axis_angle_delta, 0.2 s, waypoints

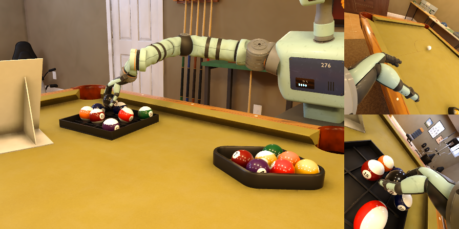R 567 -593 69, 0 -8 -100, 15 -98 8, 27, tips 56 22 97, 19 70 105, 4 52 106. L 244 471 273, 80 -38 -47, -22 -91 35, 81, tips 13 10 103, 18 -89 104, 3 -89 105. Base. Camera 1389 412 379, -73 -63 -27, -66 75 0

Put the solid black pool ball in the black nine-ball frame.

right position: 0.0 3.7 2.8; rotation: 0.31 -0.33 0.89 4.5; gripper: 1.2; thumb: -0.4 0.8 0.1; index: 0.0 -0.5 0.0; middle: 0.0 -0.2 -0.1
left position: 0.0 0.0 0.0
base: 0.0 0.0 0.0
